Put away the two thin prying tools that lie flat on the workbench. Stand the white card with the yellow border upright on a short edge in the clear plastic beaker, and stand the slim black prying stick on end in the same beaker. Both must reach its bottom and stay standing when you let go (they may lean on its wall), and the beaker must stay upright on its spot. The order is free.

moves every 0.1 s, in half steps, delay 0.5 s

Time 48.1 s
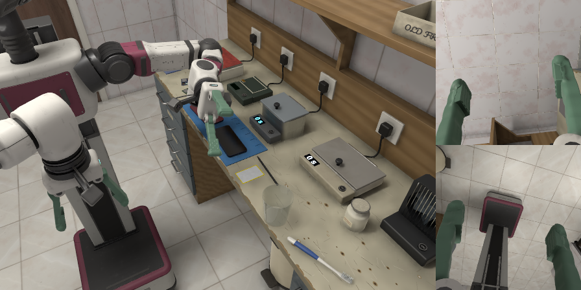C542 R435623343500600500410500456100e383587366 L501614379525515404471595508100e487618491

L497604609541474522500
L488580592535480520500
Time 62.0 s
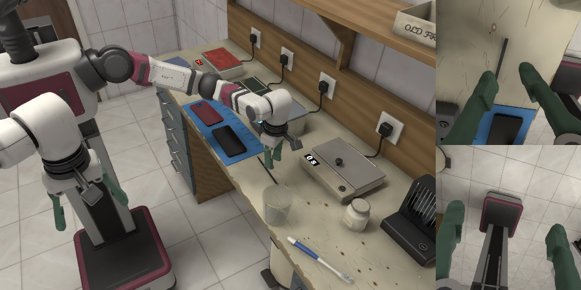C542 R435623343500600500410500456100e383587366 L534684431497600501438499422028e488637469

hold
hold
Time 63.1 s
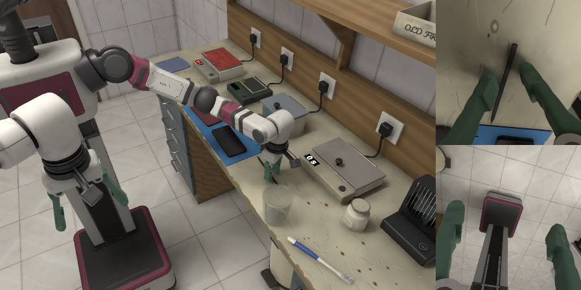C542 R435623343500600500410500456100e383587366 L534699432496600503437500422028e484644464

L480504494500446500500
L475504487500442502500
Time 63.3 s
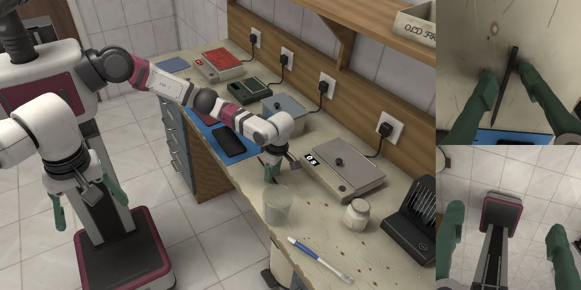C542 R435623343500600500410500456100e383587366 L535701432496600503437500422028e484644463

L470504482500442502500
L471504477500444502500
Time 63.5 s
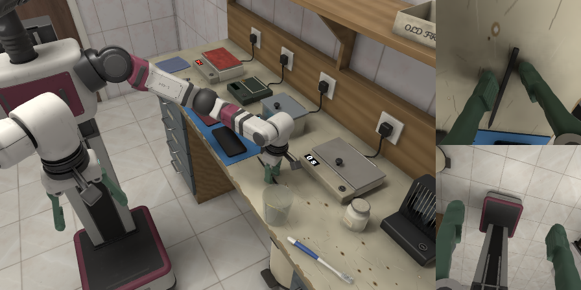C542 R435623343500600500410500456100e383587366 L535701432496600503445500417028e484644463

L472504473498442502500
L476504470498442502500
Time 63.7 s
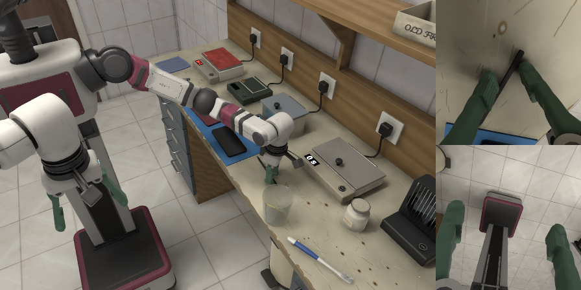C542 R435623343500600500410500456100e383587366 L534701432496600502456500410028e484645464

R502500500 L480504469500444502500
L483504469498446502500
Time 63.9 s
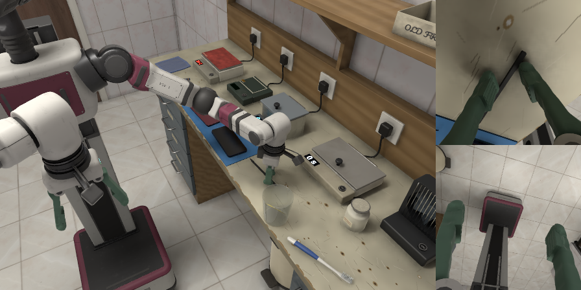C542 R435623344500600500410500456100e383587366 L532701431496600501477500403028e483645465

L485504468498450502500
L490504471498460502500
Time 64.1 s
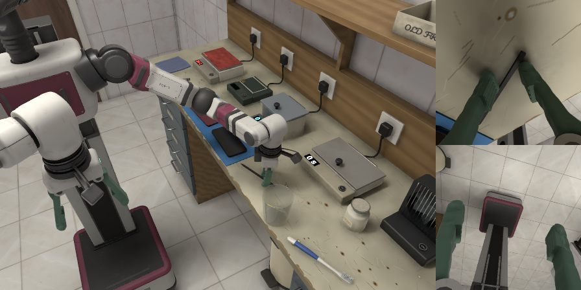C542 R435623343500600500410500456100e383587366 L529701428496600500499500400028e482647467

L494504479500470500500
L489500486500482500500
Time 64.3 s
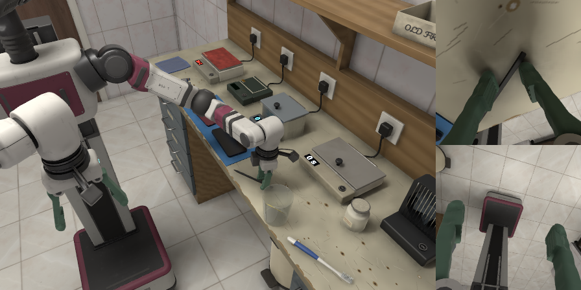C542 R435623343500600500410500456100e383587366 L526701425496600499526500403028e481648465

L482494493498496500489
L480490502500504498500
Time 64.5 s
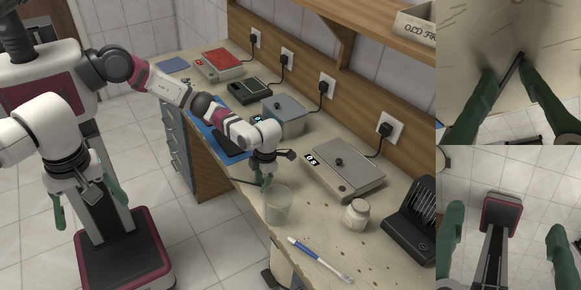C542 R435623344500600500410500456100e383587366 L525701422496600498545500411028e481649463

R498498500 L479490506501508494500
L476492505503516487500
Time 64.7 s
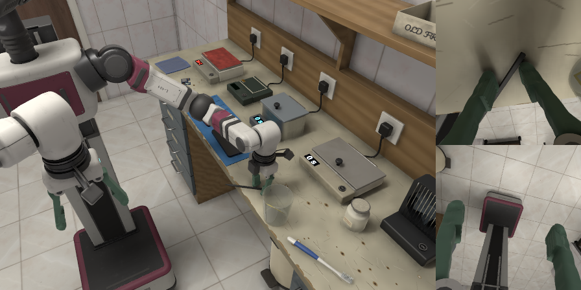C542 R435623343500600500410500456100e383587366 L524701419496600498557500418028e480650462

R498500500 L474494503507524482500
L473496506507534476500
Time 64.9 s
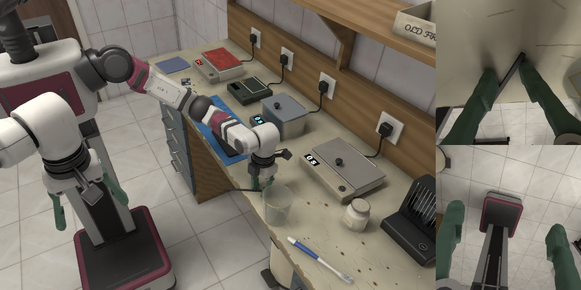C542 R435623343500600500410500456100e383587367 L523701418496600497561500421028e480650462

L470496504508542470500
R500500502 L466494505511546465500
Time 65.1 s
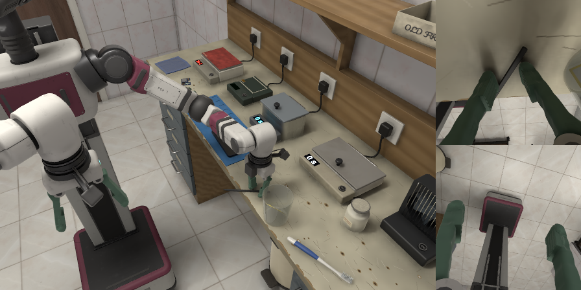C542 R435623343500600500410500456100e383587367 L520700418498600497559499419028e479651465

L466494503511546465500
L465496501509544465500
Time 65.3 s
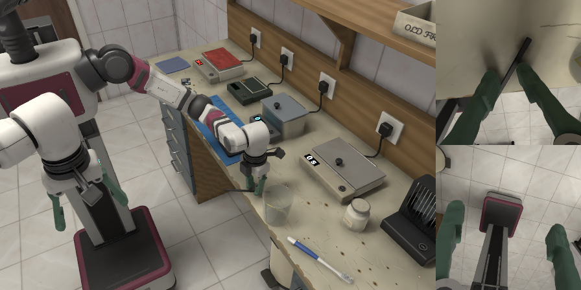C542 R435623343500600500410500456100e383587366 L518699418502600498555497417019e478653466

R500500498 L465498501510542467500
L464500503509534474500
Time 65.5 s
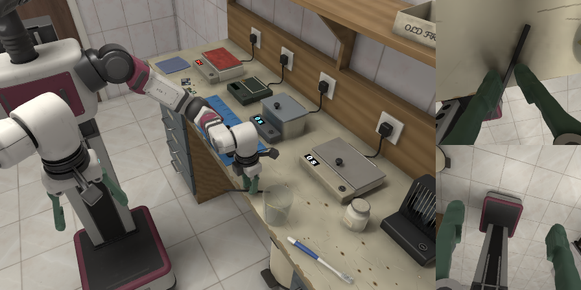C542 R435623343500600500410500456100e383587366 L514698419514599501540495408017e472659469

L466502503507522482500
L478502502504510491500
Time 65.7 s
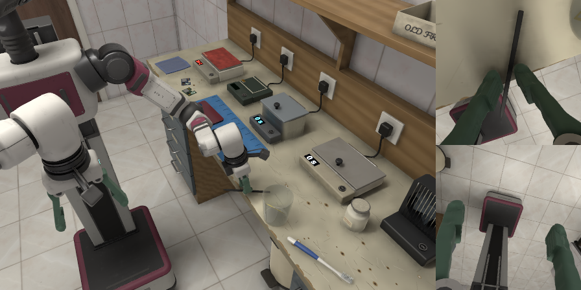C542 R435623343500600500410500456100e383587366 L512698419524597501526494404017e468662470

hold
L500502500500500500500
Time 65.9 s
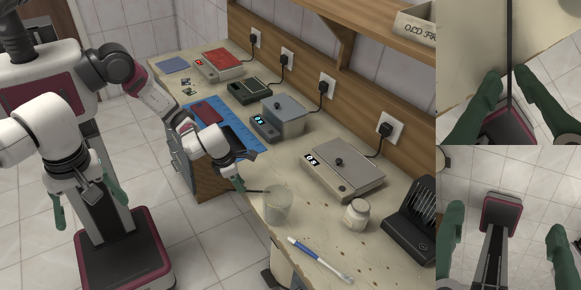C542 R435623343500600500410500456100e383587366 L508697420537593499509495401017e459669470

hold
L502502500
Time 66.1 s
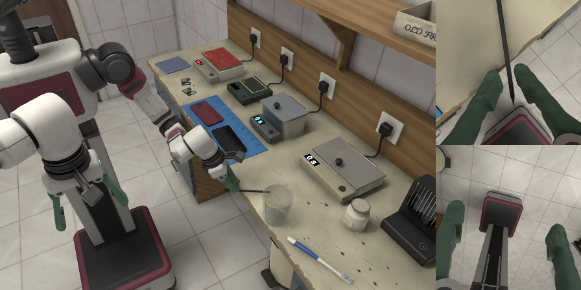C542 R435623343500600500410500456100e383587366 L504697420546589496495498400017e450673470

L504510497500502500500
L505518497500504500500
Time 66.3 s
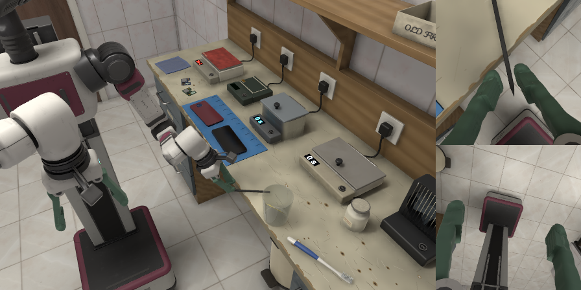C542 R435623343500600500410500456100e383587366 L501697420550587495490500400017e444676469

L504520499
L500518502
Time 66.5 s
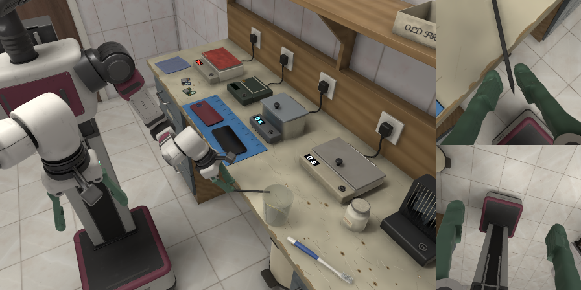C542 R435623343500600500410500456100e383587366 L501697420550587495490500400017e444676469

L498510500
hold
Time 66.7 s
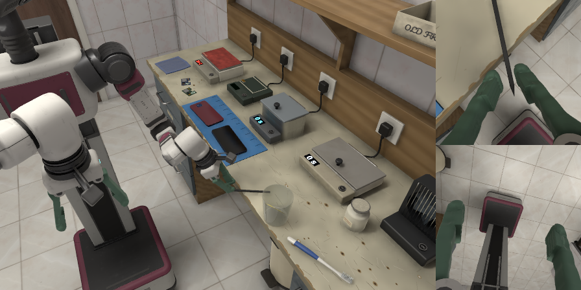C542 R435623343500600500410500456100e383587366 L501698420550587495490500401017e444676469

L500500500
L500500500500500500483
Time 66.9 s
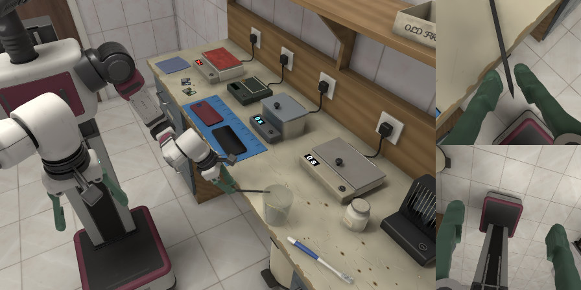C542 R435623343500600500410500456100e383587366 L502700420550587495488500401017e444676470

hold
hold
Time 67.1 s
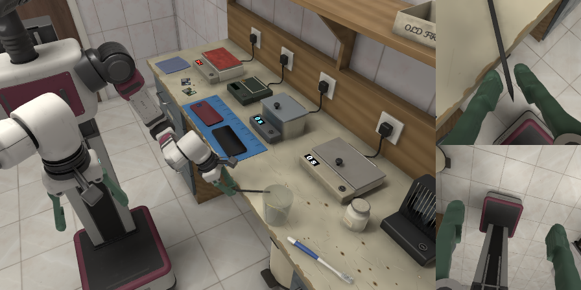C542 R435623343500600500410500456100e383587366 L502701420550587494488500401017e443676470

hold
hold
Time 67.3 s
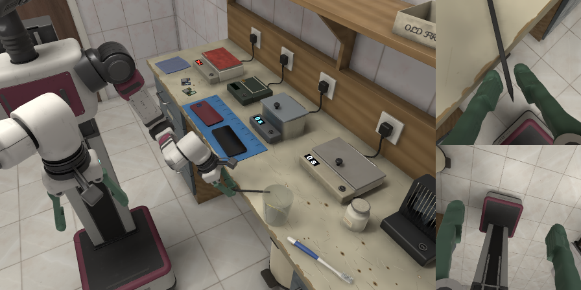C542 R435623343500600500410500456100e383587366 L502702420550587494488500401017e443676470

hold
hold
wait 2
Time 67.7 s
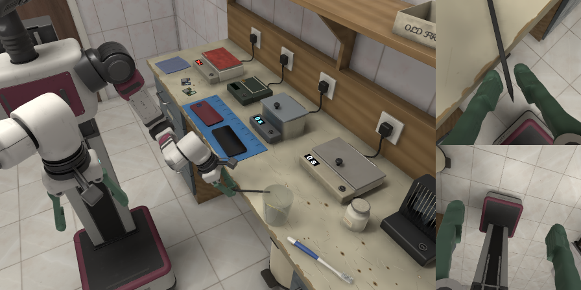C542 R435623343500600500410500456100e383587366 L502702420550587494488500401017e443676470

hold
hold
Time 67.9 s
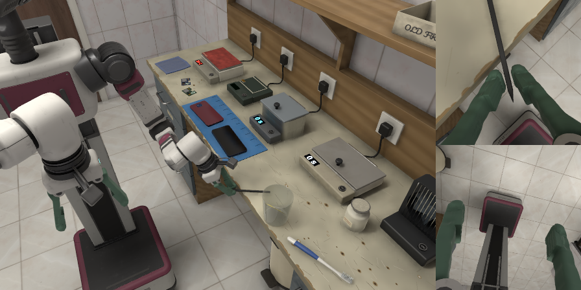C542 R435623343500600500410500456100e383587366 L502702420550587494488500401006e443676470

hold
L502484500
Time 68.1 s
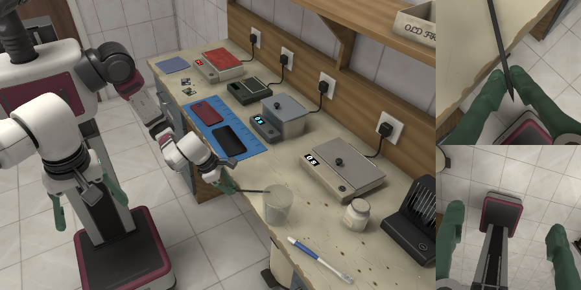C542 R435623343500600500410500456100e383587366 L502702420550587494488500401005e443676470

L504468499
L506458499494500501500
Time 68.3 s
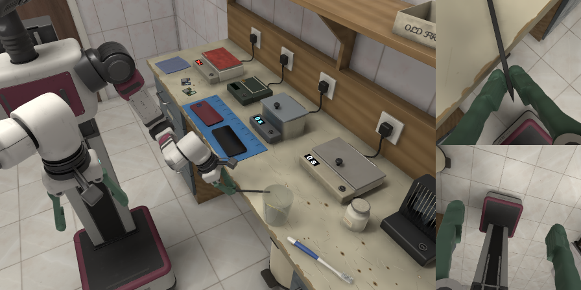C542 R435623343500600500410500456100e383587366 L502702420550587494488500401005e443676470

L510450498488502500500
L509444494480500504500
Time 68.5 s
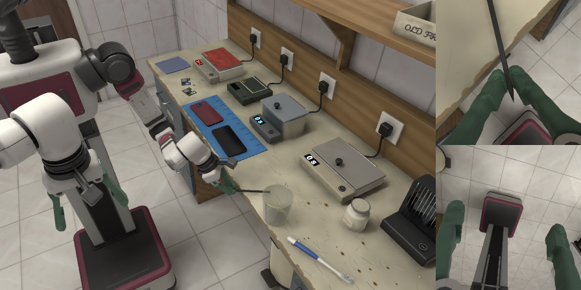C542 R435623343500600500410500456100e383587366 L502702420550587494488500401004e443676470

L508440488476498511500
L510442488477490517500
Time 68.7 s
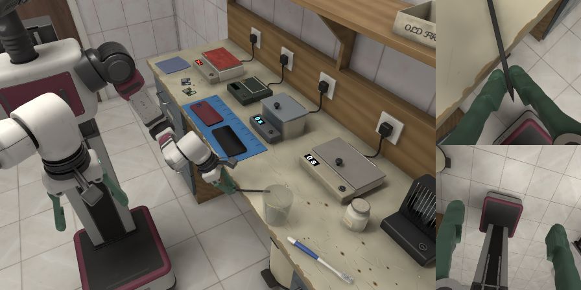C542 R435623343500600500410500456100e383587366 L502700420550587494488500401004e445675470

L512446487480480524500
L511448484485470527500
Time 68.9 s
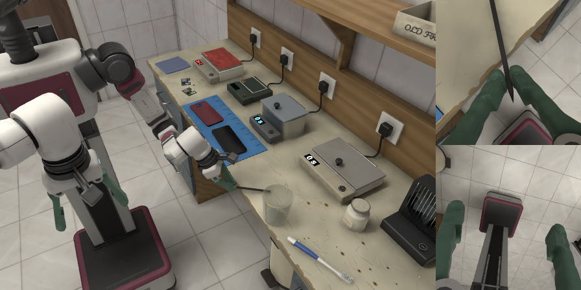C542 R435623343500600500410500456100e383587366 L503696420549587493488498401006e447674471

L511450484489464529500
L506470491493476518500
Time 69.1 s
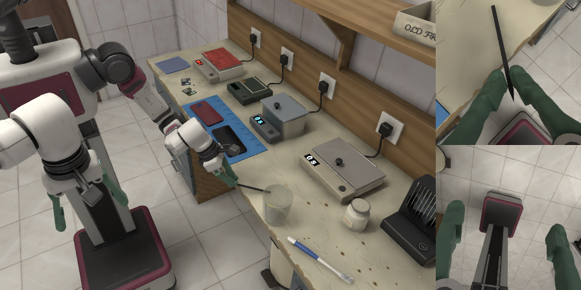C542 R435623343500600500410500456100e383587366 L504690419549586486488491401006e453671475

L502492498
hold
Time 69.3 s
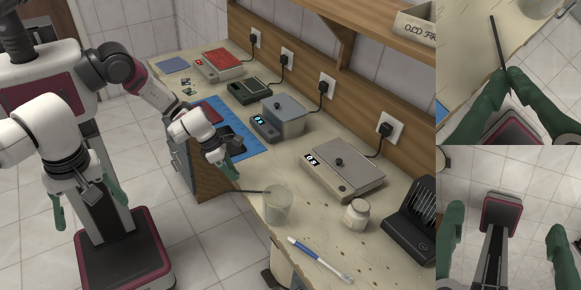C542 R435623343500600500410500456100e383587366 L505682417543588479495480402000e469658482

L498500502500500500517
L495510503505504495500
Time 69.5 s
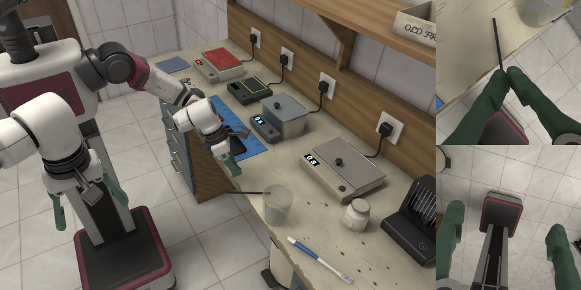C542 R436623343500600500410500456100e383587366 L506677416537591480506476403000e474653482

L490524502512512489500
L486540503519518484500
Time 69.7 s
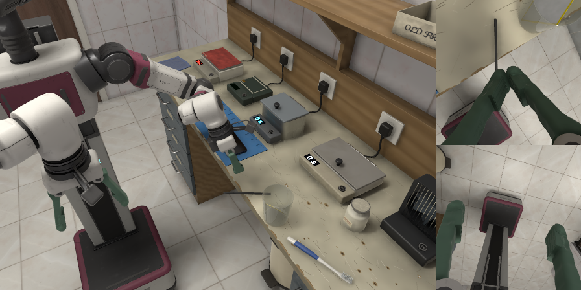C542 R436623343500600500410500456100e383587366 L507673415533593481518474405000e479646482

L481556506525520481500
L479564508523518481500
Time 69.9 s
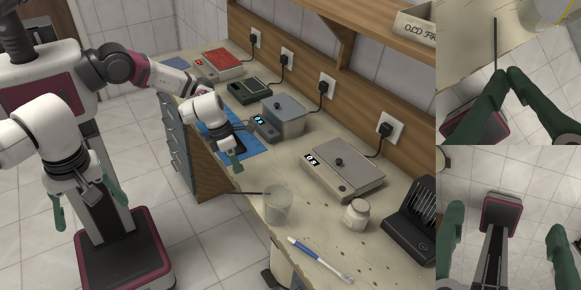C542 R435623343500600500410500456100e383587366 L507673415532593481518474405000e480646482

L481566508521516482500
L485558507517514484500
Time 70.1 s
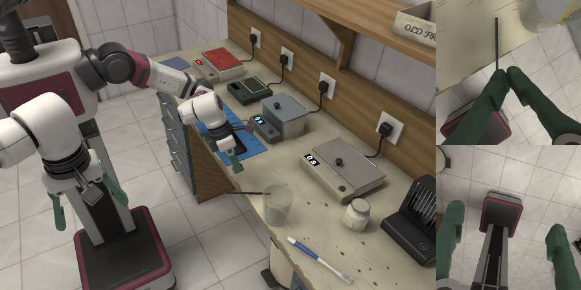C542 R435623343500600500410500456100e383587366 L506675415534592482515476404004e475653479

L489546506514510489500
L495528503509506494500
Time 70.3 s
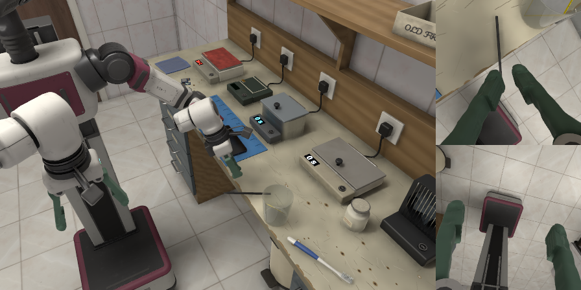C542 R436623343500600500410500456100e383587366 L505680416539591487506483402017e465665472

hold
hold
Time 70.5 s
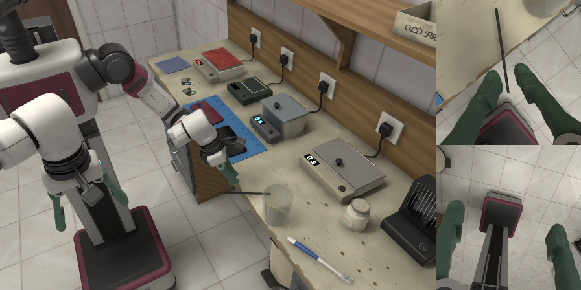C542 R435623343500600500410500456100e383587366 L503686416543590490500489401017e459669469

hold
L500512500
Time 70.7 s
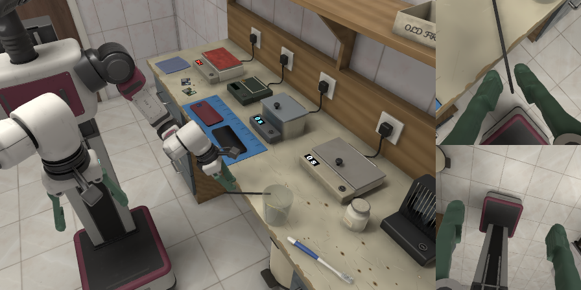C542 R435623343500600500410500456100e383587366 L501694417548587494493497400017e446675466

L502526500500498500500
L502528500
